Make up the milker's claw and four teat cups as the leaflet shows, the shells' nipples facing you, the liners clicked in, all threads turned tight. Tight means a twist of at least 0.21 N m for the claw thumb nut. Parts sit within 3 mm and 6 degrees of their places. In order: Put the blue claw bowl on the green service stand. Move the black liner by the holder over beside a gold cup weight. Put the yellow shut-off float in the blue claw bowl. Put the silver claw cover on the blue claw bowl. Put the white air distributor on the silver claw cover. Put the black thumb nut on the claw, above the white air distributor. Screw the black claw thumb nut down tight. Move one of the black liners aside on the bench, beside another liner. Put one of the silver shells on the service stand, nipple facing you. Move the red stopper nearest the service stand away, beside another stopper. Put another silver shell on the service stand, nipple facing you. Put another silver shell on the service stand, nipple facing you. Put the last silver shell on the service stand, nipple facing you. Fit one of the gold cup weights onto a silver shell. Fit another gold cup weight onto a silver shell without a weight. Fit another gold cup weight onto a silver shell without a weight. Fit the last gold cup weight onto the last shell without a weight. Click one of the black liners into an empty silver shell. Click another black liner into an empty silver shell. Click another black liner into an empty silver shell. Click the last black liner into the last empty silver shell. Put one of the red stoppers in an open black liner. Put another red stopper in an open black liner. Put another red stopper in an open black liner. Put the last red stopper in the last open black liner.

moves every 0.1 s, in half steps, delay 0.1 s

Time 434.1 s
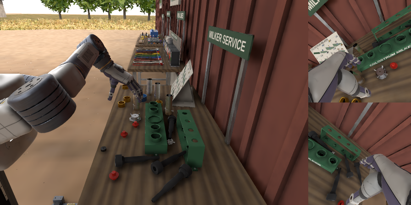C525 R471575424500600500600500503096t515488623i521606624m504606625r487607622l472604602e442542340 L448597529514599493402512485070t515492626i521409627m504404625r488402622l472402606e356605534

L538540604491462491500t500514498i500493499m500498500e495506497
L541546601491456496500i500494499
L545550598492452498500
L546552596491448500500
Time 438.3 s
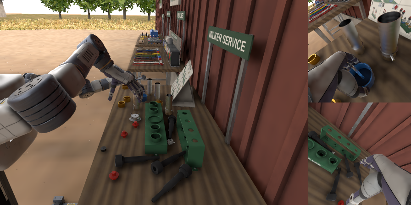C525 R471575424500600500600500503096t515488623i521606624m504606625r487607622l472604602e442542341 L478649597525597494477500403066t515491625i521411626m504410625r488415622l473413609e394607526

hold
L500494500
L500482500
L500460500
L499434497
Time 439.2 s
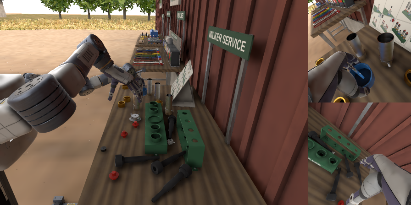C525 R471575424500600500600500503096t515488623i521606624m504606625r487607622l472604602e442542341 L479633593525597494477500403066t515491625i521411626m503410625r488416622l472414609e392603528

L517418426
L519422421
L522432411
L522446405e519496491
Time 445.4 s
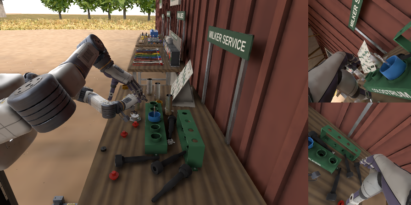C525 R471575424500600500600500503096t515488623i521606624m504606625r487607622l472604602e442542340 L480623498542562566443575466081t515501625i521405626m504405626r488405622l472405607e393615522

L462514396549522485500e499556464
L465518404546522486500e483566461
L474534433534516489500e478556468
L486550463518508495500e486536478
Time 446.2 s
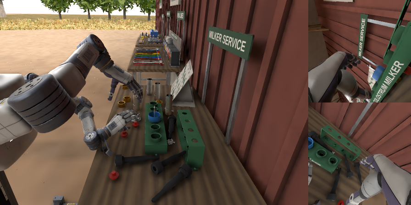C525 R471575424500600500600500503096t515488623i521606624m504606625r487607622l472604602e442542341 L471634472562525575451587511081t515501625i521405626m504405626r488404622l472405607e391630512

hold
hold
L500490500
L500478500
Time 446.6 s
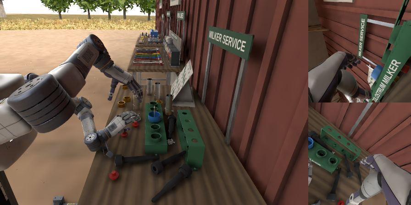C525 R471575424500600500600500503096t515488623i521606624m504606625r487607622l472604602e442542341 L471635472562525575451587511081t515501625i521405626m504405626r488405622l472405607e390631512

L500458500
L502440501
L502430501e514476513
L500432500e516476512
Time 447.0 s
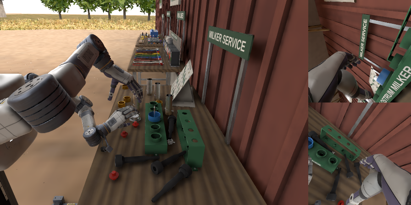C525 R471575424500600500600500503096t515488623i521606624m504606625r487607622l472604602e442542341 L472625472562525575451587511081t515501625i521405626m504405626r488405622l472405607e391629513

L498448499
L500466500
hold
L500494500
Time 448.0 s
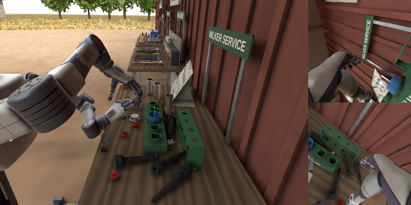C525 R471575423500600500600500503096t515488623i521606624m504606625r487607622l472604602e441542340 L472615472562525574451587512081t515501625i521405626m504405626r488405622l472405607e394625515

B500511473
B500514464
B499517456
B498521448
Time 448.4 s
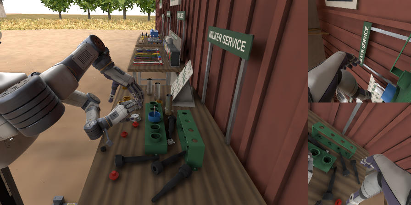C525 R473575417500600500600500494096t515488623i521606624m504606625r487607622l472604602e437542337 L478616465568525569453587516081t515501625i521405626m504405626r488404622l472405607e403625515

B497524441
B496527435
B495529430
B492531426
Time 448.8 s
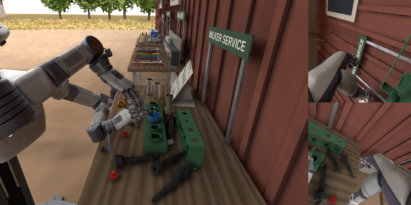C525 R473575404500600500597500475096t515488623i521606624m504606625r487607622l472604602e424542332 L487615450580525555456587524081t515501625i521405626m504405626r488404622l472405607e422625513

B489532423
B488532421
L499500502 B486532420
B483531421
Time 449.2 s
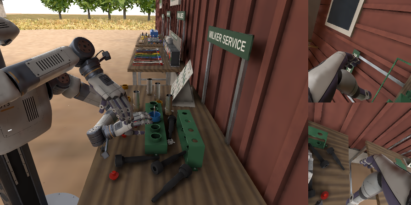C525 R466575388500600500588500453096t515488623i521606624m504606625r487607622l472604602e403542331 L491615430591525534463587534081t515501625i521405626m504405626r488404622l472405607e443625507

B482529422
B481527423
B481524427
B481522431
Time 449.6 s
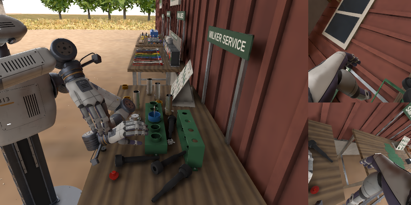C525 R453575375500600500574500433096t515488623i521606624m504606625r487607622l472604602e377542335 L487616410596525512473587542081t515501625i521405626m504405626r488404622l472405607e459625496

B482518437
B483515444
B484513451
B486510458
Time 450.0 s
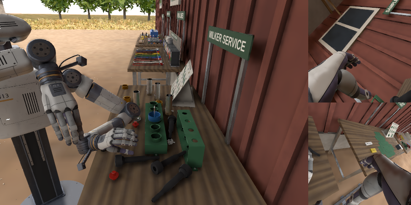C525 R438575367500600500561500421096t515488623i521606624m504606625r487607622l472604602e355542342 L478616395597525494481587546081t515501625i521405626m504405626r488404622l472405607e467625484

B489507466
B493505475
B495504484
hold
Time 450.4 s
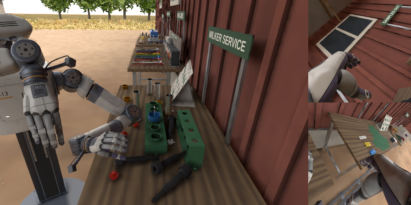C525 R429575364500600500553500415096t515488623i521606624m504606625r487607622l472604602e343542347 L471615388596525484485587548081t515501625i521405626m504405626r488404622l472405607e469625476

hold
hold
hold
hold
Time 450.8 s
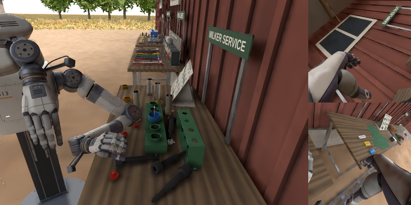C525 R429575364500600500552500415096t515488623i521606624m504606625r487607622l472604602e342542348 L471616388595525484486587548081t515501625i521405626m504405626r488404622l472405607e469625476

hold
hold
Lt500501500i500498500r500501500
Lt500504500i501495500m500497500r500516498l501505502
Lt500508499i502491499m501493500r501543484l504530501
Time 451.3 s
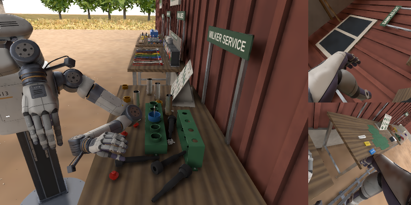C525 R429575364500600500552500415096t515488623i521606624m504606625r487607622l472604602e342542348 L471616388595525484486587548082t515502625i521405626m504405626r488405622l472405607e470625476

Lt500509499i503491499m502490500r502552460l507553482
Lm502492500r502535452l506548456
Lt500503499r501513462l502524453
Ll500502472
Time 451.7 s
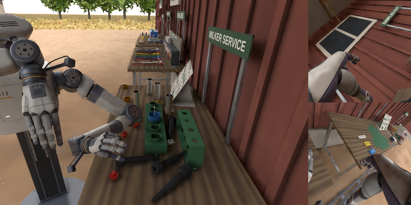C525 R429575364500600500552500415096t515488623i521606624m504606625r487607622l472604602e342542348 L471616388595525484486587548096t515511623i524395624m506395626r489458585l479459590e470625476

hold
Lr501500498l500499497
Ll501500498
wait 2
L507498510499498502500t500485502i500511501m500510500
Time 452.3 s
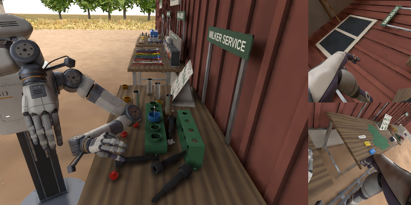C525 R429575364500600500552500415096t515488623i521606624m504606625r487607622l472604602e342542348 L471616388595525484486587548096t515512623i524396625m506394626r490460566l479461560e470625476

L516496523497494505500t500483502i500512501m500512500e496504522
L532494546493488510500t500486501i500511500m500511500e493506543
L546490568491484514500t500492499i500508499m500511499e488508563
L558486584491480515500t500500499i500499500m500501500e486506577
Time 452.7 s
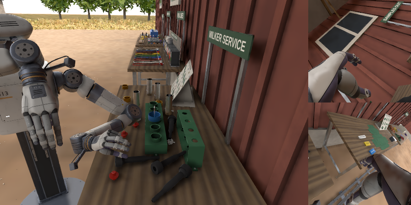C525 R429575364500600500552500415096t515488623i521606624m504606625r487607622l472604602e342542348 L475615392595528487480587545075t515496625i524408626m506405626r491460566l479461560e469626480

L563486593490478517500t500492500i500504500m500506500r499500498l500500498e481504584
L565484597489476519500t500497500i500501500m500501500r499500500l500500499e477500582
L565484597489476519500t500490500i500506500m500505500r500500499l500500499e474496580
L566484595489476519500t500502500i500502500r500500501l500500501e476488575
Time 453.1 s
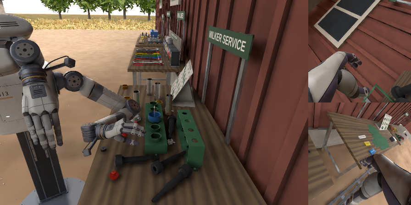C525 R429575364500600500552500415096t515488623i521606624m504606625r487607622l472604602e342542348 L487613411592539498464586535064t515490625i524412626m506411625r490460565l479461559e466626497

L568486596489474519500e485476570
L569486598488474521500e493458572
L567486597489476519500e482468567
L567484597489476519500e464494558
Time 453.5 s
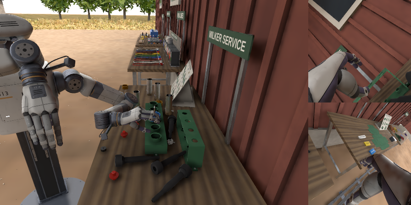C525 R429575364500600500552500415096t515488623i521606624m504606625r487607622l472604602e342542348 L500610431585552509447582521063t515491625i524414626m506414626r490460566l479461560e462621512

L567486597489474519500e458510549
L568486600489474519500e458512538
L569488598489474519500e464514530
L570488601488476521500e468518516
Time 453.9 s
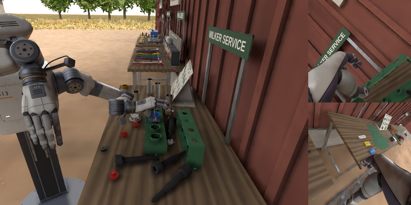C525 R429575364500600500552500415096t515488623i521606624m504606625r487607622l472604602e342542348 L513607451575564518434575505063t515492625i524414626m506414626r490460566l478461560e455620523

L569490603488476521500e475516511
L562498604490482526500e475516511
L553510604494490532500e475514511
L542526608497500540500e468514516
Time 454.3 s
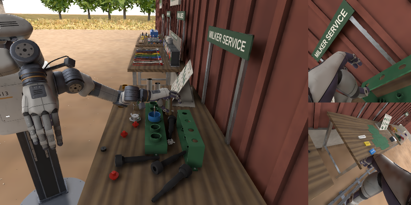C525 R429575364500600500552500415096t515488623i521606624m504606625r487607622l472604602e342542348 L526606471560576523424564488063t515492625i524414626m506414626r490460566l478461560e449624526

L529540608500510547500e468508521
L514550602501518549500e469502523
L505556593502524552500
L500560586502528552500
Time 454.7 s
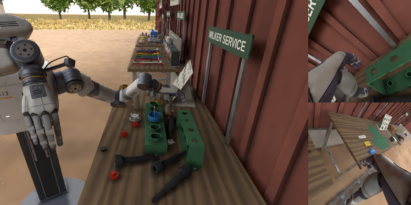C525 R429575364500600500552500415096t515488623i521606624m504606625r487607622l472604602e342542348 L531614493535592520407537492063t515492625i524414626m506414626r490460566l478461560e443625530

L499564579503528550500
L499568559503522537500
L499570535501514522500
L500558515500506509500
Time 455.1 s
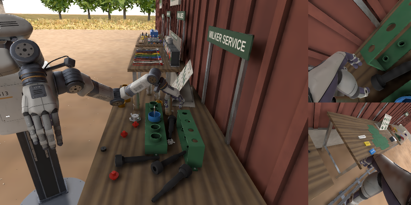C525 R429575364500600500552500415096t515488623i521606624m504606625r487607622l472604602e342542348 L530627508506598517401504510063t515492625i524414626m506414626r490460566l478461560e440623533

L500540504
L500520500
hold
hold
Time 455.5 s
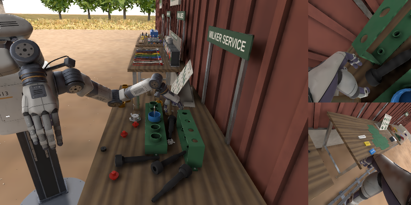C525 R429575364500600500552500415096t515488623i521606624m504606625r487607622l472604602e342542348 L530636510502598517401500513063t515492625i524414626m506414626r490460566l478461560e437626533

L500500500
hold
L500506500502500501500
L499512497504498500500
L499526497507498499500
L499540497507500499500
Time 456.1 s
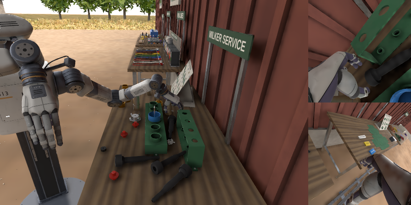C525 R429575364500600500552500415096t515488623i521606624m504606625r487607622l472604602e342542348 L530637510502598519401500513063t515492625i524414626m506414626r490460566l478461560e437626533

L498548499
L500544500e484508501
L500536500
L500528500
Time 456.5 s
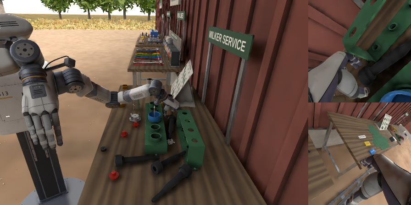C525 R429575364500600500552500415096t515488623i521606624m504606625r487607622l472604602e342542348 L530645510503598522401500513063t515492625i524414626m506414626r490460566l478461560e434628533

L500518500
L500508500
hold
hold
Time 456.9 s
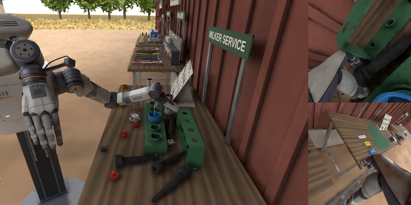C525 R429575364500600500552500415096t515488623i521606624m504606625r487607622l472604602e342542348 L530650510503598522401500513063t515492625i524414626m506414626r490460566l479461560e433629533

Lt500496500i500504500m500505500
hold
Lt500496500i500504500m500505500
Lt500496500i500505500m500505500
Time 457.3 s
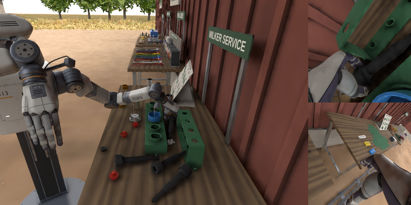C525 R429575364500600500552500415096t515488623i521606624m504606625r487607622l472604602e342542348 L530650510503598522401500513056t515489625i524417626m506418626r490460566l478461560e432629533

Lt500496500m500505500
Lt500496500i500505500m500505500
Lt500501500i500505500m500501500
Lt501492499i499504499m500504499
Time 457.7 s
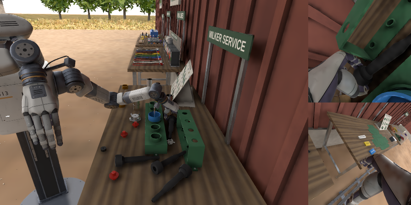C525 R429575364500600500552500415096t515488623i521606624m504606625r487607622l472604602e342542348 L530650510503598522401500513050t515487625i524422626m506422626r490460566l478461560e432629533

Lt502471494i499513498m500513496r500500497l500500498
Lt504454485i498521495m499521493l501500497
Lt505451481i498524493m499523491r500500497
Lt505452480i497528492m499526490r500500497l501499497
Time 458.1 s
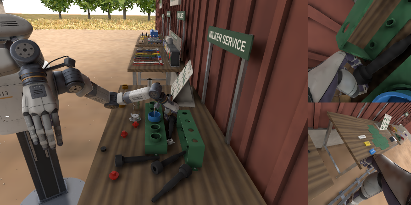C525 R429575364500600500552500415096t515488623i521606624m504606625r487607622l472604602e342542348 L530650510503598522401500513043t515482624i524423625m506424625r490460564l479461558e432629533

Li497528492m500526490r500500497
Ll500500498
Lr500500497l500500498
hold
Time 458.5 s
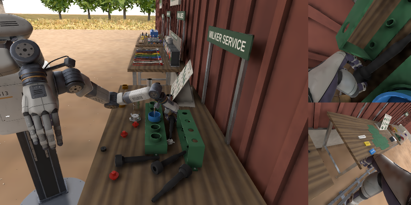C525 R429575364500600500552500415096t515488623i521606624m504606625r487607622l472604602e342542348 L530650510503598522401500513033t515477623i523429625m507430624r490460561l479460555e432629533

Li498522493m498520492r500499497l500499498
hold
L500498500
L500486500t507460482r500499498l500499498
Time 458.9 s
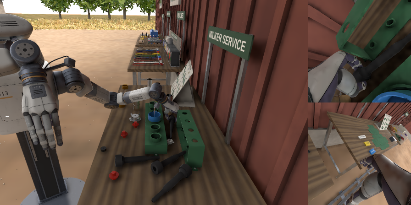C525 R429575364500600500552500415096t515488623i521606624m504606625r487607622l472604602e342542348 L530650510503598522401500513029t514475623i523430625m506431624r490459558l478459553e432629533

L500472500
L500458500
L500448500r499498499
L500442500
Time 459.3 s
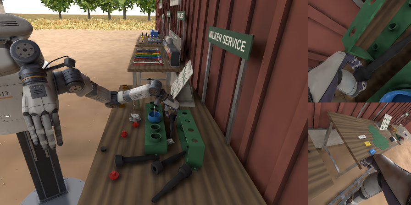C525 R429575364500600500552500415096t515488623i521606624m504606625r487607622l472604602e342542348 L530643510503598522401500513029t515475623i523430625m506431624r490458556l478458551e434628533

L500438500
L504432502501504503500
L509424504504510506500
L522426510508526512500
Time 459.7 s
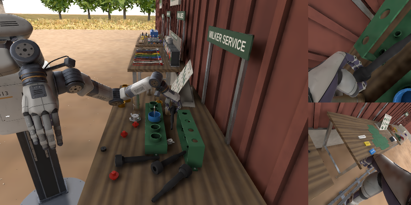C525 R429575364500600500552500415096t515488623i521606624m504606625r487607622l472604602e342542348 L530630510502597522401499514029t515475623i523430625m506431624r490457556l478458551e439624534

L536432517511542518500
L547444522514552522500
L553456524515554525500
L559474530515554525500
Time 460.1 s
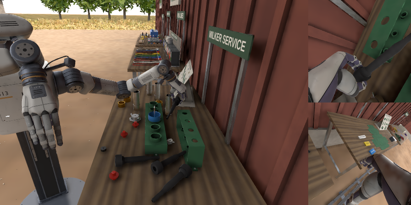C525 R429575364500600500552500415096t515488623i521606624m504606625r487607622l472604602e342542348 L537618514497595530410484542029t515475623i523430625m506431624r489457556l478458551e451611534

L566492533514552522500
L572522536512550521500
L571550537511542518500
L562580533508526511500
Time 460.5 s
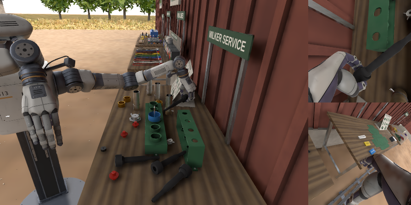C525 R429575364500600500552500415096t515488623i521606624m504606625r487607622l472604602e342542348 L551618521494591540434466567029t515475623i523430625m506431624r489457556l478458551e463595528

L545598526
L530602521e510490487
L520594514e510492489
L511576510
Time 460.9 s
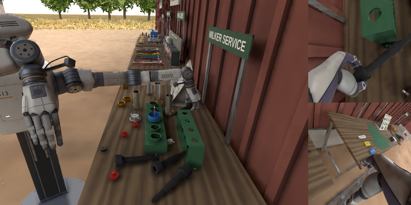C525 R429575364500600500552500415096t515488623i521606624m504606625r487607622l472604602e342542348 L559636526494590543441462571029t515475623i523430625m506432624r489457556l478458551e469587523

L503558504
L500542500
L500530500
L500516500
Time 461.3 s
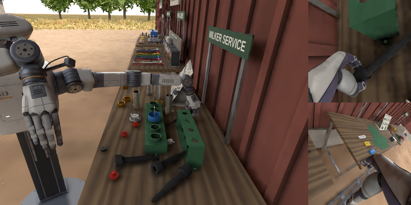C525 R429575364500600500552500415096t515488623i521606624m504606625r487607622l472604602e342542348 L560647527495590543441462571029t515475623i523430625m506432624r489457556l478458551e470587521

hold
hold
hold
L492502498501504498500
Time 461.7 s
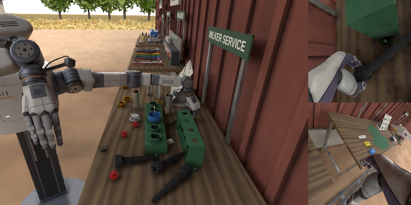C525 R429575364500600500552500415096t515488623i521606624m504606625r487607622l472604602e342542348 L560649527495590543441463571029t515475623i523430625m506432624r489457556l478458551e470588521

L482502500502506496500
L470500504
L463498503
L458498500
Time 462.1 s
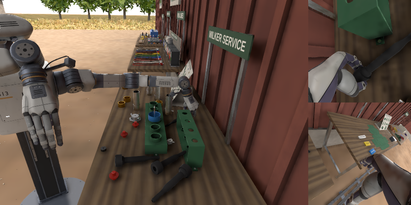C525 R429575364500600500552500415096t515488623i521606624m504606625r487607622l472604602e342542348 L556649527498590544442463572029t515475623i523430625m506432624r489457556l478458551e466593526

L456498499
L456498499
L458500500
L459500498
